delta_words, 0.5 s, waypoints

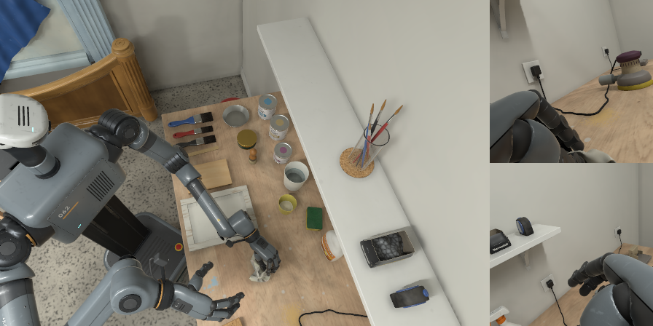R -44 838 98, 55 66 51, 69 -1 -73, 88, tips 17 -5 123, 28 99 125, 6 99 125, -17 99 121. L 101 1311 201, 15 82 -56, -80 43 41, 5, tips 16 -37 124, 24 -56 126, 6 -60 127, -14 -62 125. Camera 2240, 1 89 45, 100 -1 0

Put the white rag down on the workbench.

R right 0 close 1t500500500i500500500m500499500r500499500 L left 1 up 46 away 1 open 91t501550498i505450497m500453498r496455496
